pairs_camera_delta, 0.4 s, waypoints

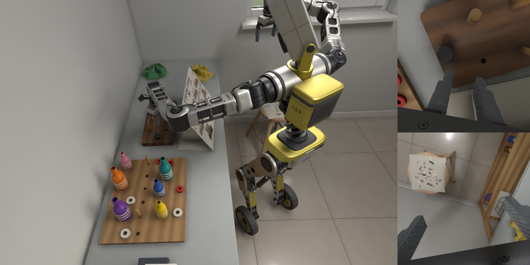R 389 -559 1385, 5 69 72, -87 39 -31, 110. L -206 -63 1260, 0 68 74, 51 -63 58, 30. Base. Camera 1003, -5 -69 -73

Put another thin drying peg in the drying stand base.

R: position x=+0 y=+0 z=+0 rotation rx=+0.1 ry=+0.0 rz=+0.0 | L: position x=-17 y=+100 z=-103 rotation rx=+0.6 ry=-6.9 rz=-3.6 | base forward=+0 left=+0 turn_left=+0.0
